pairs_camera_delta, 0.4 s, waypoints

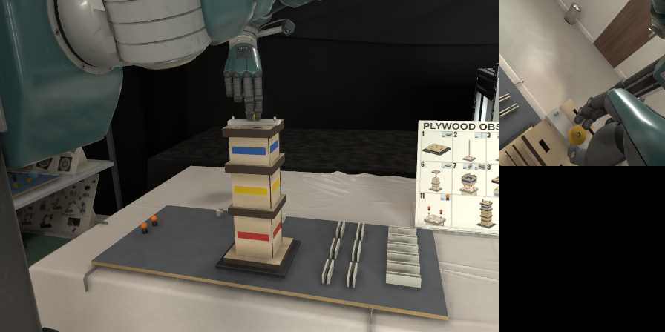R 8 -116 863, 5 96 28, 1 28 -96, 31, tips 15 24 124, 24 70 126, 6 69 125, -10 40 66, -22 39 60. Base. Camera 498, -5 -96 -29

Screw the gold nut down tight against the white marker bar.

position x=+0 y=+0 z=+0 rotation rx=+0.5 ry=+3.9 rz=+1.2 grip=-11 thumb thumb_x=+0 thumb_y=+6 thumb_z=+0 index index_x=+0 index_y=-8 index_z=+0 middle middle_x=+0 middle_y=-5 middle_z=+0 ring ring_x=+0 ring_y=+0 ring_z=+0 little little_x=+0 little_y=+0 little_z=+0 | base forward=+0 left=+0 turn_left=+0.0
